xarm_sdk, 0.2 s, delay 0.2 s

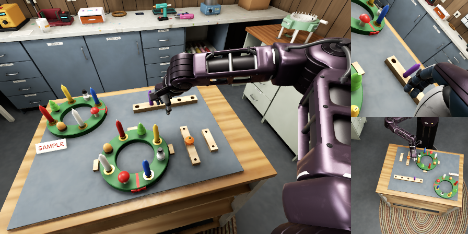R 522 -128 1028, -1 0 -100, 99 17 0, 43, tips 12 12 104, 20 67 105, 6 67 105, -8 34 55, -18 32 50. Base. Head -20 46. Camera 127 -29 1400, 65 -23 -72, -33 -94 0
arm.set_servo_cartesian([522.4, -128.4, 1027.9, -179.7, -0.2, 99.6])
arm.set_gripper_position(452)
arm.move_thumb(12.1, 11.8, 104.2)
arm.move_index(20.3, 67.1, 104.9)
arm.move_middle(5.7, 67.4, 105.0)
arm.move_ring(-8.3, 34.1, 55.2)
arm.move_little(-17.6, 32.3, 49.7)
base.move(0.0, 0.0, 0.0)
head.move(-19.5, 46.0)

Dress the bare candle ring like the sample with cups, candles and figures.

finish()
